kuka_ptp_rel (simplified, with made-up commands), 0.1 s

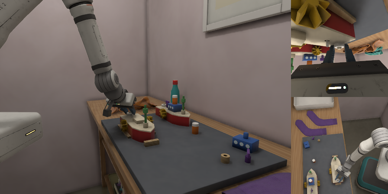R joints -30 36 127 -57 -37 19, 462 363 85, 22 71 -67, -96 30 1, 28. Torso joints 510. Camera 612 -436 290, -10 98 -17, 100 9 -2

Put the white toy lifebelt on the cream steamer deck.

PTP_REL {A1 0.01, A2 0.07, A3 -0.05, A4 0.02, A5 -0.05, A6 -0.02}
GRIP(41.7)
